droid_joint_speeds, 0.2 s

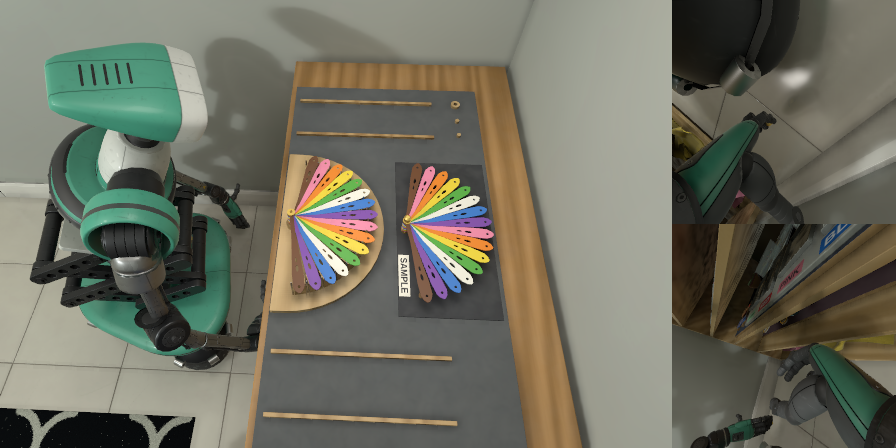R joints 23 23 -32 51 140 -57 -40, 380 -88 302, -20 98 -5, 92 17 -35, 33, tips 15 23 125, 24 71 125, 6 70 126, -10 40 66, -21 39 60. L joints 2 3 11 57 -131 9 13, 264 361 126, 53 61 -59, 1 69 73, 96, tips 15 36 107, 23 -129 107, 2 -131 108, -13 -131 104, -31 -125 83. Torso joints 18. Base. Camera 521 -786 1768, 6 52 -85, 99 -12 -1

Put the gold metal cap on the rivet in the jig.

[0.00, 0.00, 0.00, 0.00, 0.00, 0.00, 0.00, 0.66, 0.000, 0.000, 0.000, 0.000, 0.000, 0.000, 0.000, 0.000, 0.000, 0.000, 0.000, 0.000, 0.000, 0.000, 0.000, -0.16, -0.25, 0.41, 0.49, -0.45, 0.38, 0.07, 0.00, 0.000, 0.000, 0.000, -0.005, 0.001, -0.001, 0.005, -0.002, 0.001, 0.000, 0.000, 0.000, 0.000, 0.000, 0.000, 0.000, 0.000, 0.000, 0.00]
